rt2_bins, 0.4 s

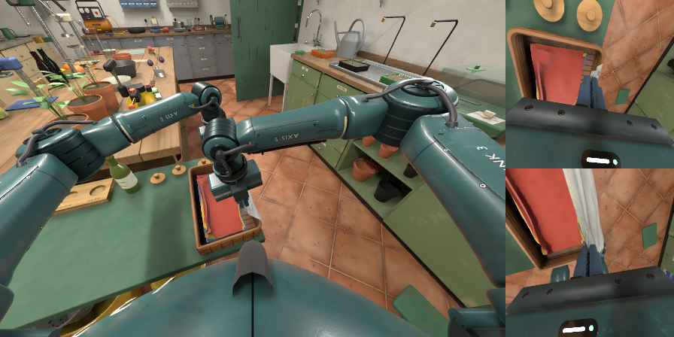R 365 25 916, 5 -14 -99, 33 -93 15, 3. L 558 89 915, 5 -14 -99, 32 -94 15, 2. Base. Head 0 45. Camera 111 0 1296, 71 0 -71, 0 -100 0

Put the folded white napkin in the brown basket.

0 121 148 119 120 124 128 243 121 148 119 119 125 128 255 128 128 128 128 128
